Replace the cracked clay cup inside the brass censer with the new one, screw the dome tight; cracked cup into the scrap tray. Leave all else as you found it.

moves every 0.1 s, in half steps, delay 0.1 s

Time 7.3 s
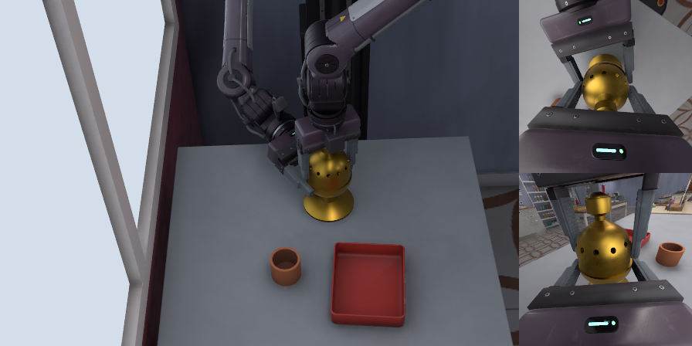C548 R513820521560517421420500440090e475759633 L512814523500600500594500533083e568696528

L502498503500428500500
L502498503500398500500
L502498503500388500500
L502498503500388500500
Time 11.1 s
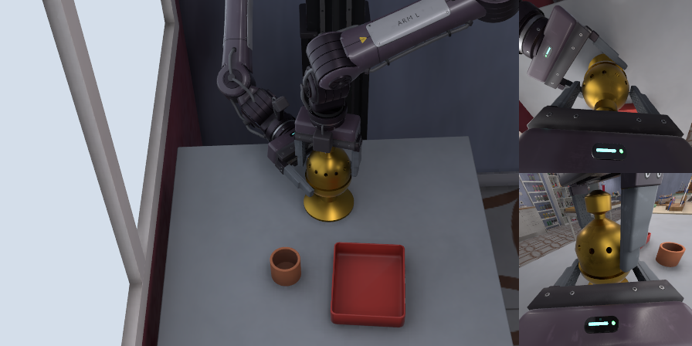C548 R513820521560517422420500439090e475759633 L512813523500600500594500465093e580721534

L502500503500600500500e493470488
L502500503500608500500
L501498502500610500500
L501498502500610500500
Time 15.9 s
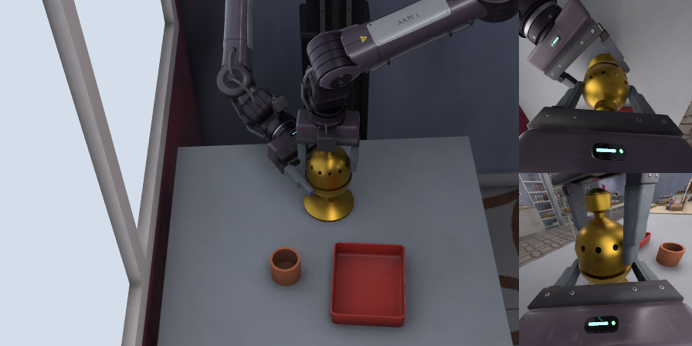C548 R513820521560517422420500439090e475759633 L512813523500600500600500495083e581722534

hold
hold
L502498503500500500511
hold
hold
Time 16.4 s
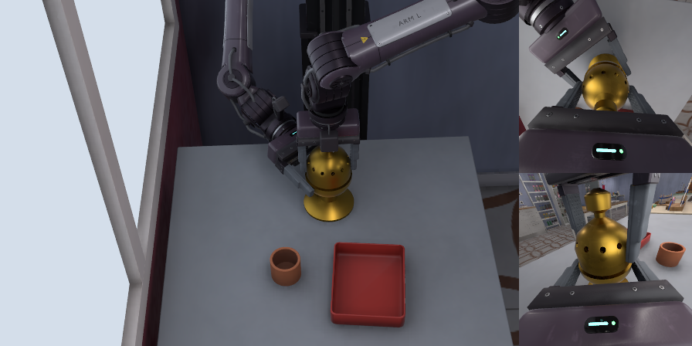C548 R513820521560517422420500439090e475759633 L512813523500600500600500499083e581722534

hold
L501498502500508500500
L500500500500546500500
L501500502500588500500
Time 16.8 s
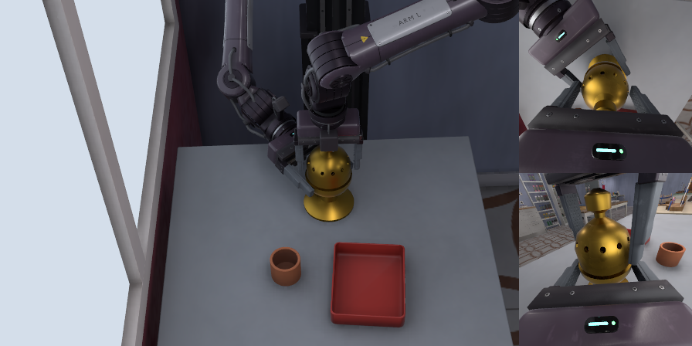C548 R513820521560517422420500439090e475759633 L512813523500600500599500484094e581721534

L501498502500604500500e493468488
L501498502500606500500
L501498502500608500500
L501498502500608500500e488466488
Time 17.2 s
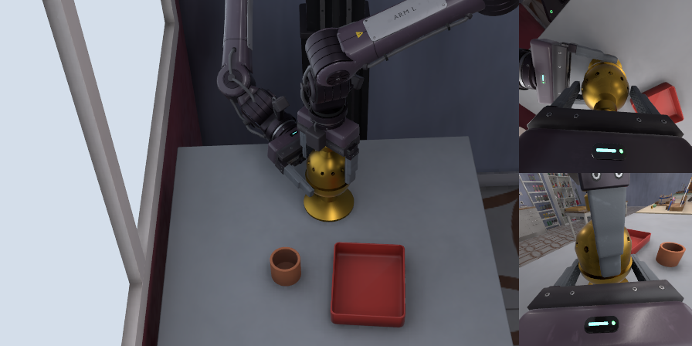C548 R513820521560517422420500439090e475759633 L512813523500600500556500417094e579715531

L501498502500608500500
L502498503500606500500
L502498503501606502500e483464491
L501498502501608502500
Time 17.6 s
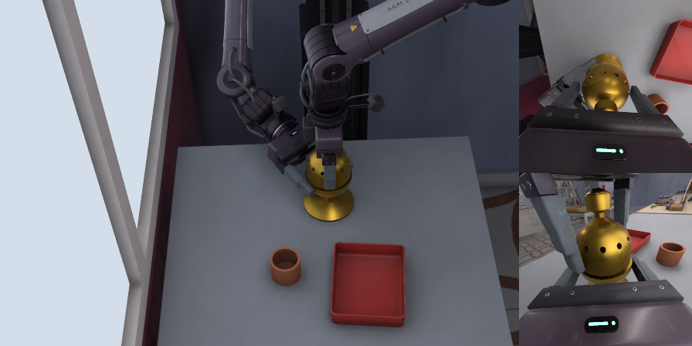C548 R513820521560517422420500439090e475759633 L512813523500600500488500401094e576709530

L501498502498608501500
L502498503498606501500
L502498503500606500500e477462497
L501498502500608500500
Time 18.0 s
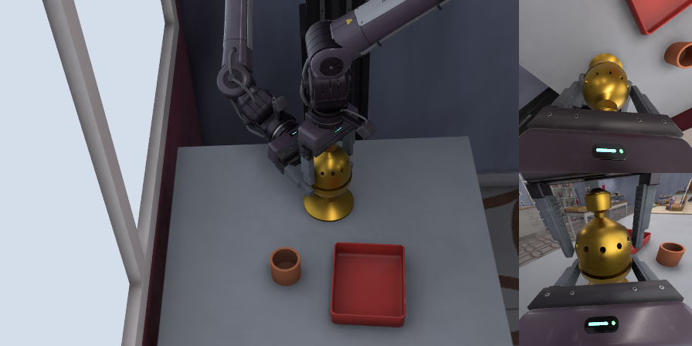C548 R513820521560517422420500439090e475759633 L512813523500600500419500441094e573701528

L501498502500608500500
L501498502500606500500
L503498501498606501500e493492500
L503498501498606501500e502504499
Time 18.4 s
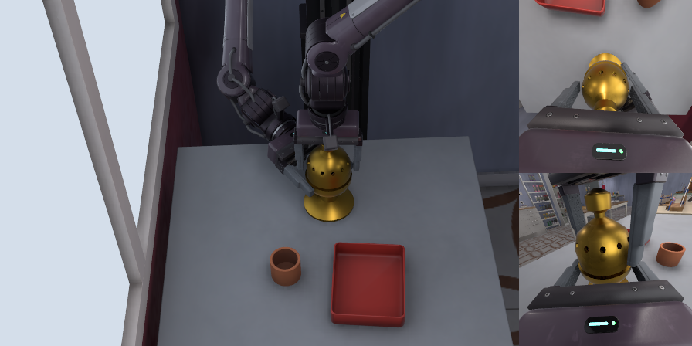C548 R513820521560517422420500439090e475759633 L512813523500600500404500529094e567693528

L502500503500608500500e498500501
L501498502500608500500e498498501
L501498502500608500500e500502500
L501498502500600500478e496498500
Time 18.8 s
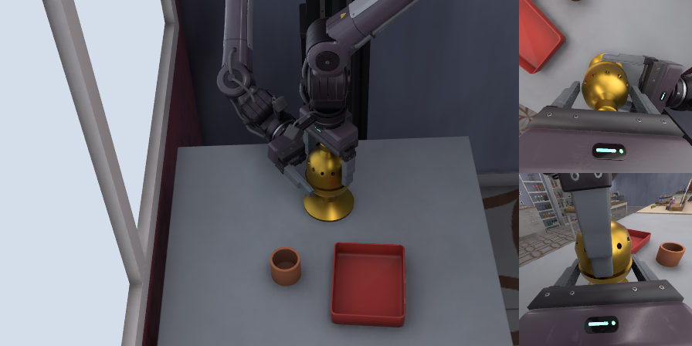C548 R513820521560517422420500439090e475760633 L512813523500600500448500585094e567693528

L502500503500562500500
hold
hold
hold
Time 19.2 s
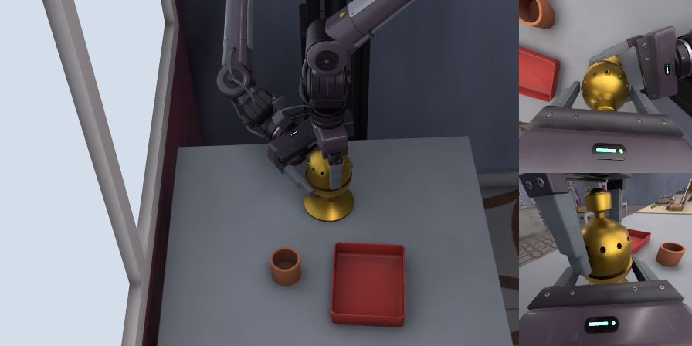C548 R513820521560517422420500439090e475760633 L512813523500600500483500599088e566692528

hold
L501498502500496500500
L501498502500468500500
L501498502500434500500
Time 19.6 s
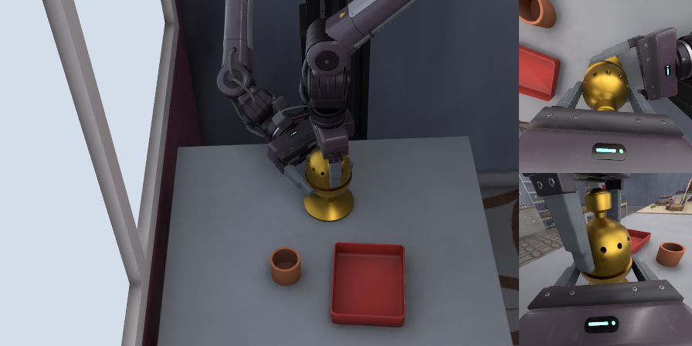C548 R513820521560517422420500439090e475760633 L512813523500600500478500598083e566692528

L501498502500408500500
L501498502500394500500
L501498502500388500500
L501498502500386500500
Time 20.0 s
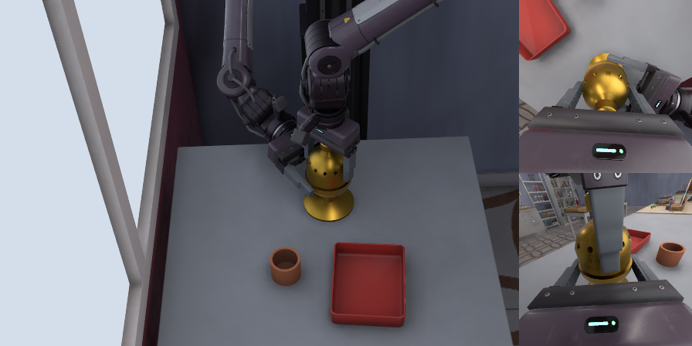C548 R513820521560517422420500439090e475760634 L512813523500600500419500559083e571699528

L501498502500386500500e522534505
L501498502500386500500
L503498501500386500500
L503498501500386500500
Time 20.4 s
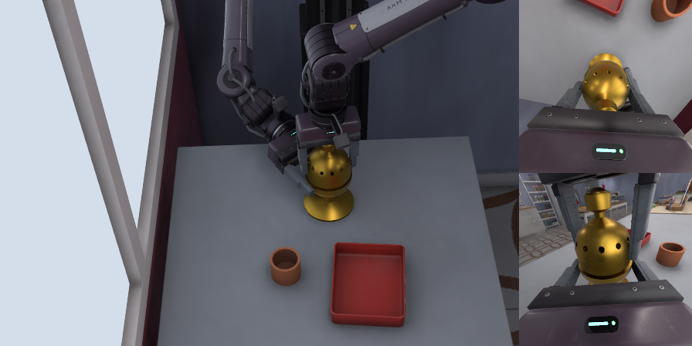C548 R513820521560517422420500439090e475759633 L512813523500600500406500465083e577710530

L503498501500386500500
L503498501500386500500e508528509
L503498501500388500500
L504498502500388500500e507520508
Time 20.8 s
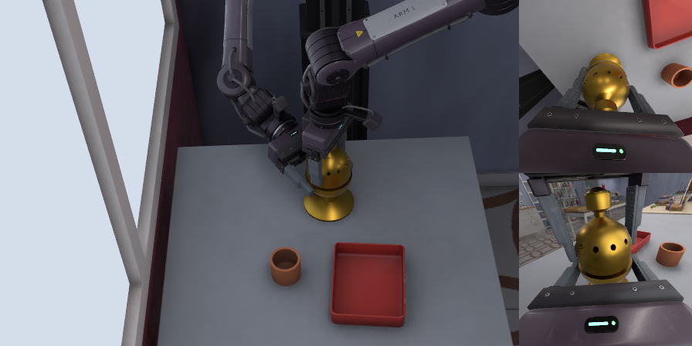C548 R513820521560517422420500439090e475759633 L512813523500600500456500410083e579715532

L504498502500386500500e502510503
L504498502500386500500e500502500
L504498502500386500500e500500500
L504498502500386500500e497498499
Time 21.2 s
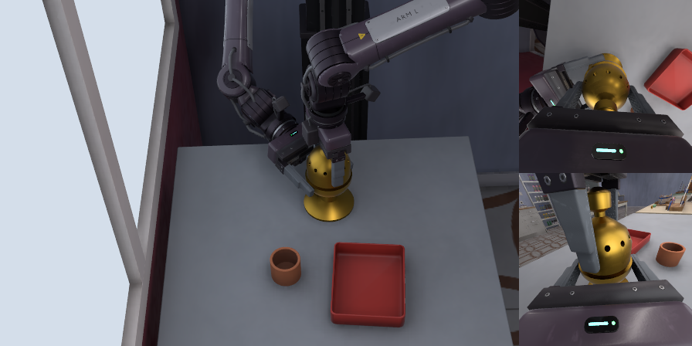C548 R513820521560517422420500439090e475759633 L512813523500600500540500408083e580718533

L504498502500386500500
L504498502500390500500e505520509
L502498503500402500500
L502498503500420500500
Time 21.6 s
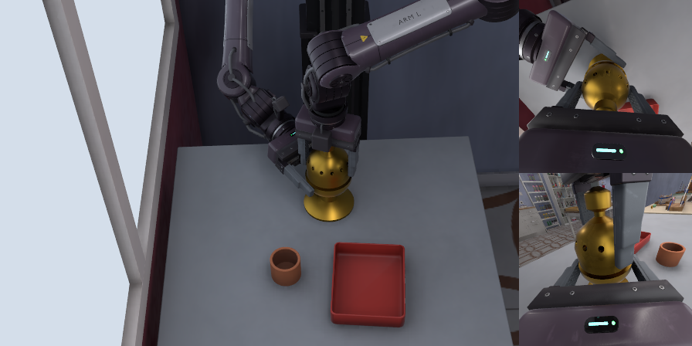C548 R513820521560517422420500439090e475759633 L512813523500600500595500470083e581721534

L502498503500454500500
hold
hold
L502498503500500500511
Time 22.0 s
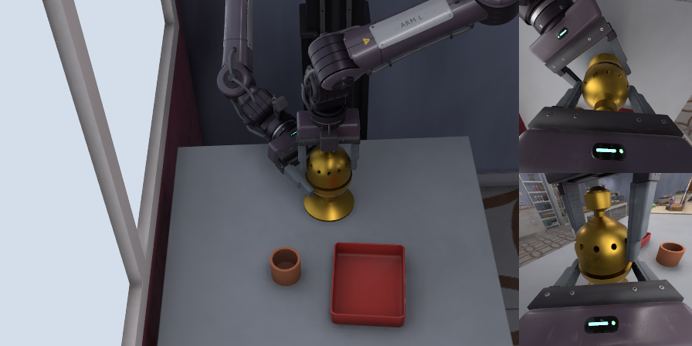C548 R513820521560517422420500439090e475759633 L512813523500600500600500498083e582724535

hold
hold
hold
L500498504500510500500
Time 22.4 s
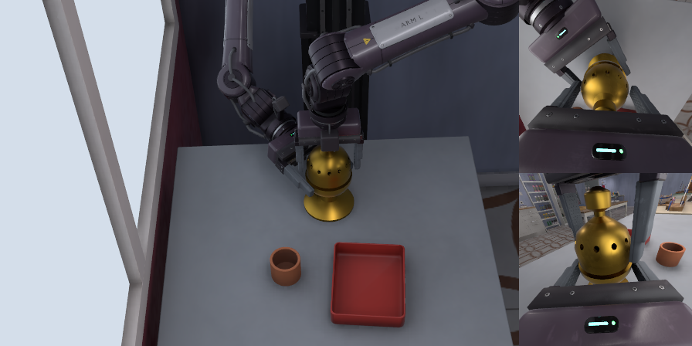C548 R513820521560517422420500439090e475759633 L512812523500600500600500499094e582724535

L499498503500546500500
L499498503500586500500
L501498502500606500500e492468486
L501498502500608500500
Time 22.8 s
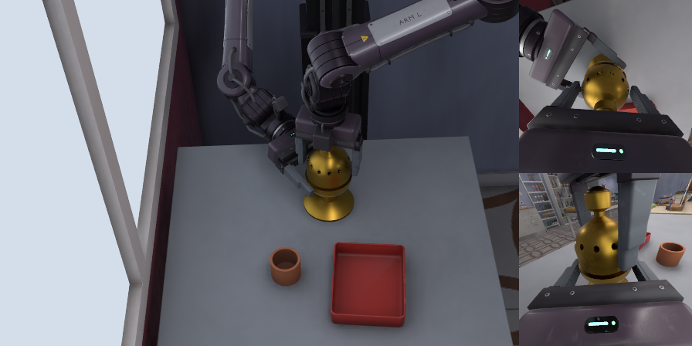C548 R513820521560517422420500439090e475759633 L512812523500600500584500446094e581720533

L501498502500608500500
L502500503500608500500e490468487
L501498502500608500500
L501498502500606500500
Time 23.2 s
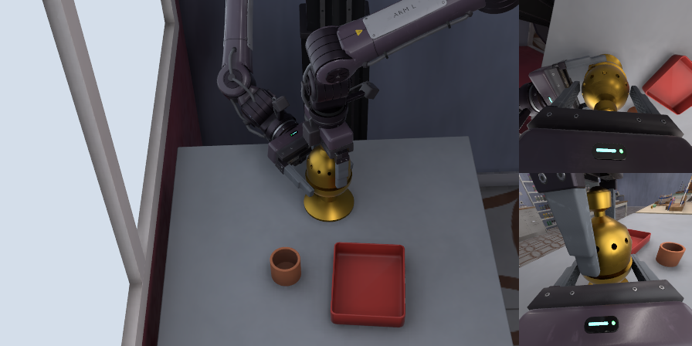C548 R513820521560517422420500439090e475759633 L512812523500600500517500401094e578713531

L501498502500606500500e483468491
L502498503500608500500
L501498502500608500500
L501500502500608500500e483462494
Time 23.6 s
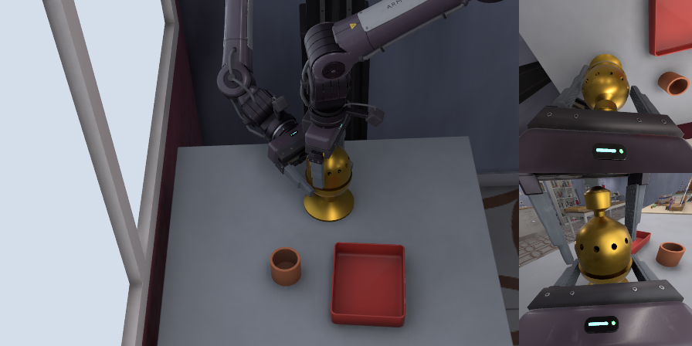C548 R513820521560517422420500439090e475759633 L512812523500600500439500420094e575706529

L501498502500608500500
L501498502500608500500
L500498504501606502500e476460498
L502498503501606502500
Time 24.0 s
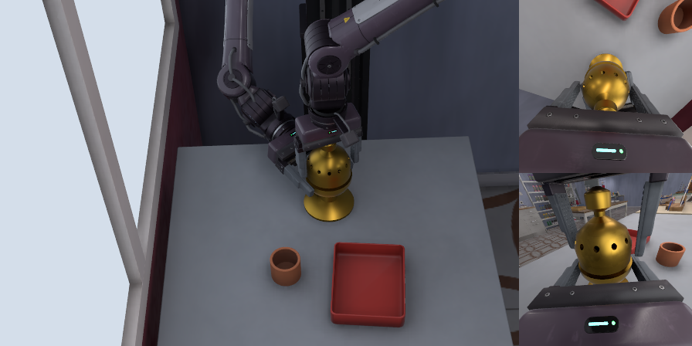C548 R513820521560517422420500439090e475759633 L512813523500600500400500490094e570697528

L501498502498608501500
L501498502498608501500e487484501
L501498502500608500500e498500501
L501500502500606500500e504510500
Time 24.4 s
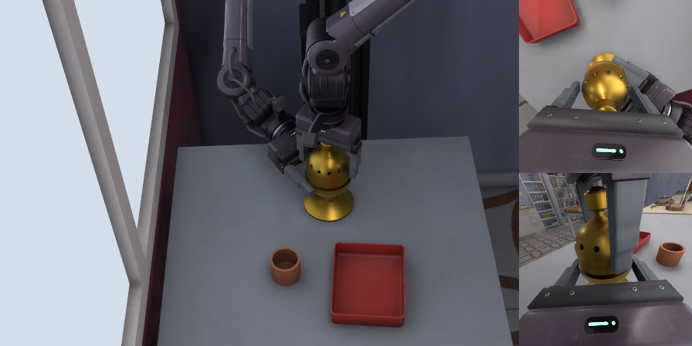C548 R513820521560517422420500439090e475759633 L512812523500600500419500559094e567692528

L503500501500608500500e503504501
L502498503500600500478e496496500
L501496502500562500500
L502500503500522500500
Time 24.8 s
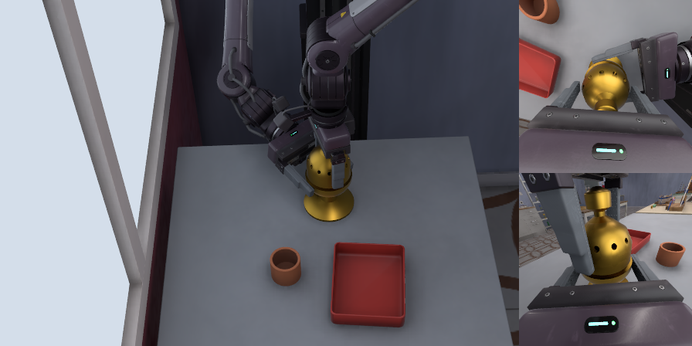C548 R513820521560517422420500440090e475759633 L512812523500600500484500599093e566692528

L501498502
hold
hold
L501498502500494500500
L501498502500466500500
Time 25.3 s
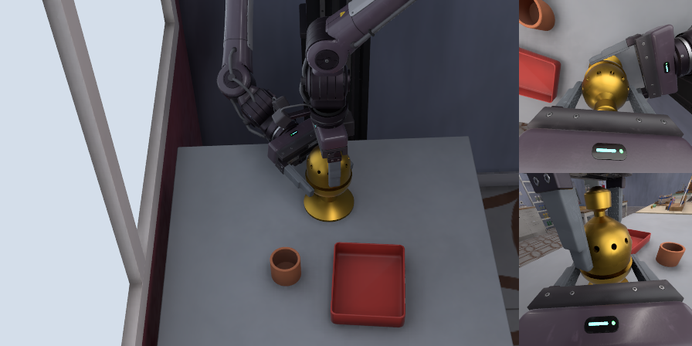C548 R513820521560517422420500440090e475759633 L512812523500600500485500599083e566692528

L501498502500434500500
L501498502500408500500
L501498502500392500500
L501498502500386500500
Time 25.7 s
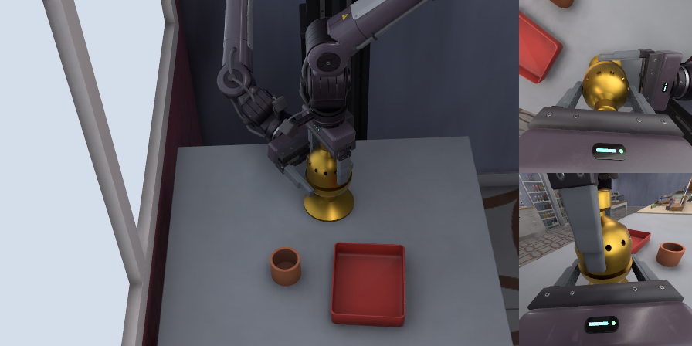C548 R513820521560517422420500439090e475759633 L512812523500600500443500582083e570697528

L501498502500386500500
L501496502500386500500
L503496501500384500500e517532506
L503496501500384500500
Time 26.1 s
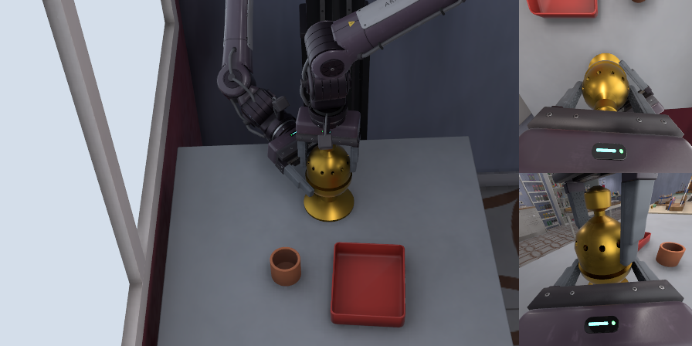C548 R513820521560517422420500439090e475759633 L512812523500600500400500510083e576706529

L503496501500386500500
L503496501500386500500
L503496501500384500500
L504494502500384500500e508526509
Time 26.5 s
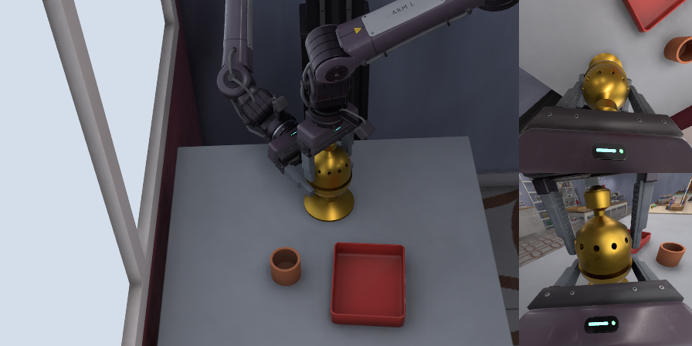C548 R513820521560517422420500439090e475759633 L512812523500600500438500422083e580716532

L504494502500386500500e502508503
L504494502500386500500e500502500
L504494502500386500500e497500499
L504494502500386500500e496494498
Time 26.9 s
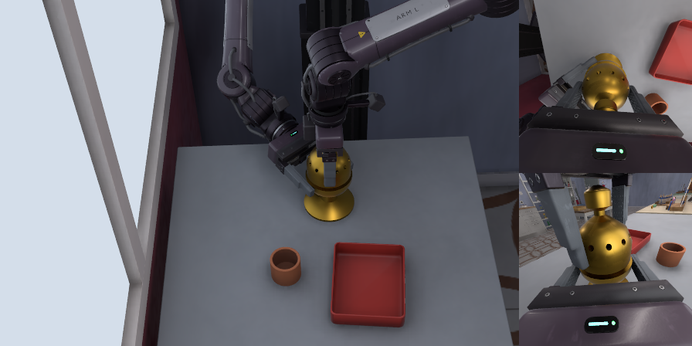C548 R513820521560517422421500439090e475759633 L512812523500600500510500400083e580717532

L504494502500384500500e497498499
L502494503500384500500e499498498
L502492503500388500500
L503492505500402500500e504514507
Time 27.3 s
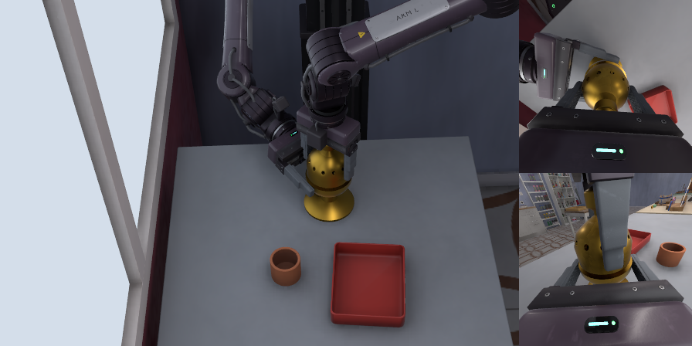C548 R513820521560517422421500439090e475759633 L512812523500600500584500445083e580717532

L502492503500420500500e503510505
L502498503500454500500
hold
hold
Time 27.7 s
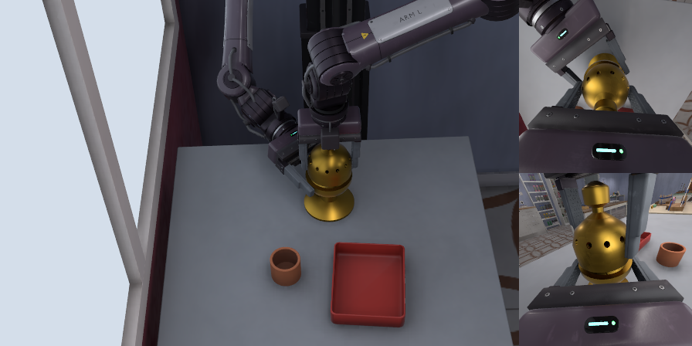C548 R513820521560517422421500439090e475759633 L512811523500600500600500500083e581720534

hold
L499486503500514500500
L499474503500530500500
L504464502500546500500e502460485
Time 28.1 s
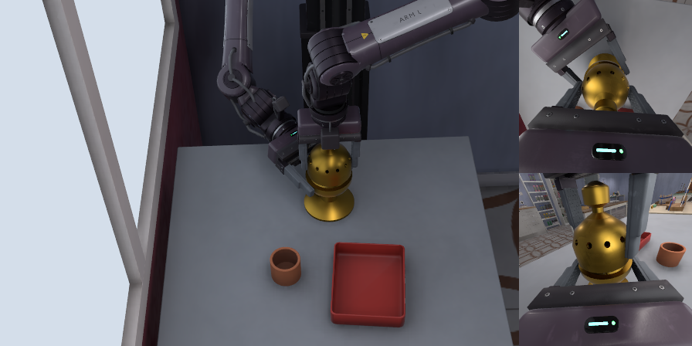C548 R513820521560517422421500439090e475759633 L512811523500600500600500497083e581720533

L511458503500556500500e507442480
L524464504500560500500e514432480
L535476507500560500500e522444487
L543486509500562500500e532466495
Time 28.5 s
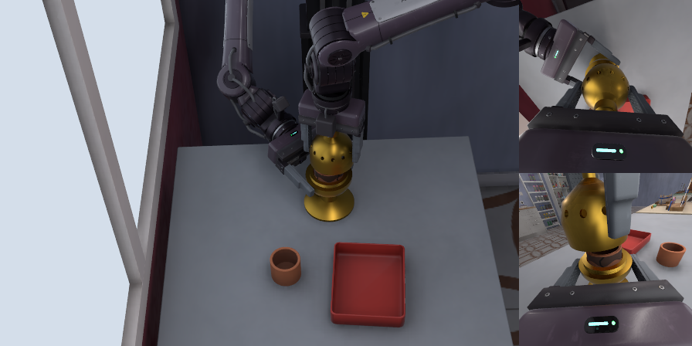C548 R513820521560517422421500439090e475759633 L515803523500600500591500458083e583708530

L546494510500562500500e537476499
L545502508500560500500
L544506507500560500500
L545510508502560499500
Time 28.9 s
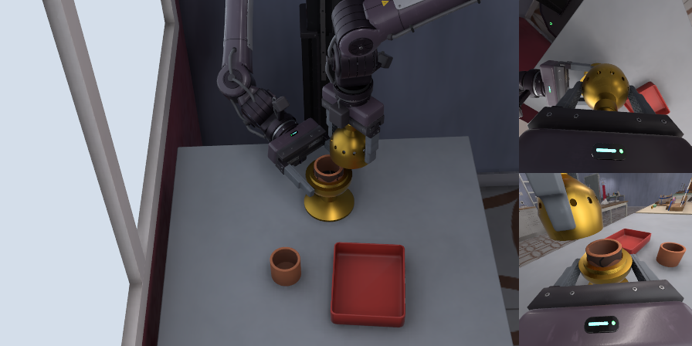C548 R513820521560517422421500439090e475759633 L525802525500600500557500418083e593701529

L542514508500560500500
L540520509500562500500
L537522508499562498500
L535524507499560498500
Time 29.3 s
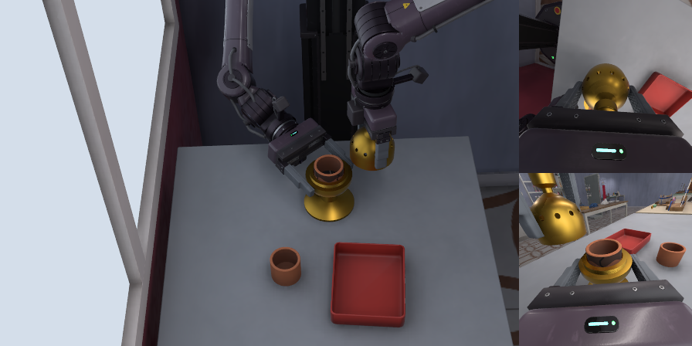C548 R513820521560517422421500439090e475759633 L533806526500600500519501402083e598700530

L532528507500560500500
L529532506498562501500
L526532505498562501500
L524534504500562500500
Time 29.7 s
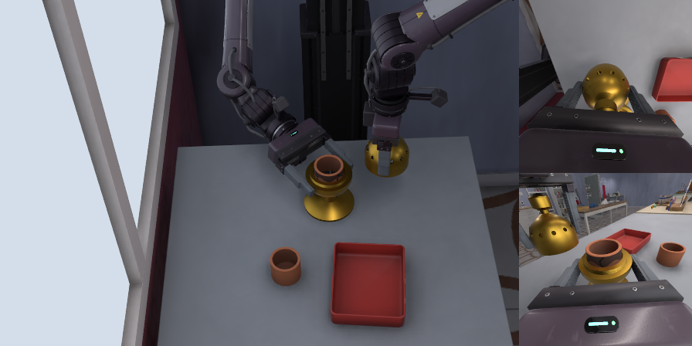C548 R513820521560517422421500439090e475759633 L541814527500600500466500406083e601700531

L519540505500558500500e505518504
L515554505500540500500e506544510
L515568505500520500500e503554512
L509562504e501552513
